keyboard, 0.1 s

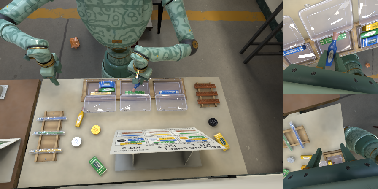R -373 752 460, 0 100 -1, -6 1 100, 60. L 32 782 473, 0 100 0, -89 0 46, 24. Base. Camera 883, 5 89 45, 100 -6 0

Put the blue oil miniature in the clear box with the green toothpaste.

L> d2 f3 w1 e8 x10
